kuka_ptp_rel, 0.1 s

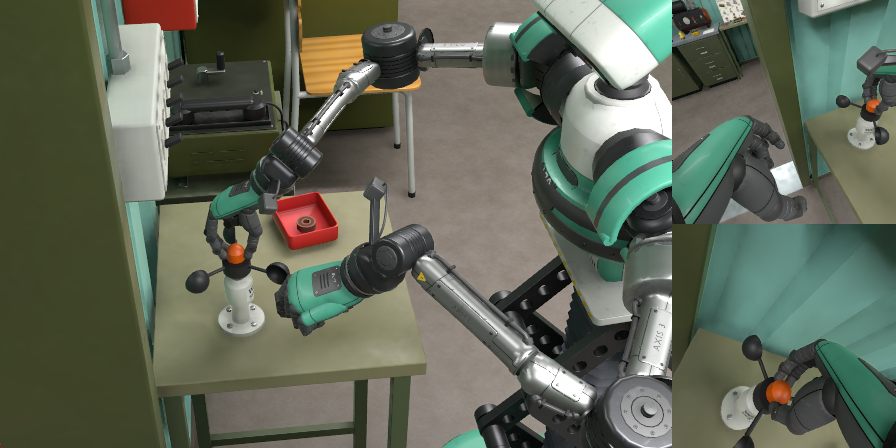R joints 84 33 -85 93 45 -83 81, 586 -108 157, -1 1 -100, 94 -34 -1, 22, tips 15 28 124, 24 66 125, 7 65 125, -9 41 57, -21 41 52. L joints 57 62 -45 122 66 -67 60, 487 144 249, -2 -41 -91, -100 2 1, 44, tips 15 -6 124, 15 -87 126, 6 -44 74, -10 -40 66, -21 -40 59. Torso joints 285. Base. Camera 588 1137 1176, -10 -78 -62, -99 14 0

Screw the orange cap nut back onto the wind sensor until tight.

R: PTP_REL {A1 0.22, A2 -4.23, A3 -0.04, A4 -5.11, A5 0.36, A6 -6.28, A7 8.57}
R: GRIP(7.4)
R: SET_thumb({thumb_x -0.4, thumb_y -3.5, thumb_z 1.1})
R: SET_index({index_x -0.1, index_y 1.7, index_z 1.0})
R: SET_middle({middle_x 0.3, middle_y 2.0, middle_z 1.2})
R: SET_little({little_x -0.3, little_y 1.1, little_z 0.3})
L: PTP_REL {A1 -0.11, A2 0.00, A3 -0.07, A4 0.00, A5 -0.11, A6 0.09, A7 0.02}
L: GRIP(45.0)
SET_torso({t1 0.8})
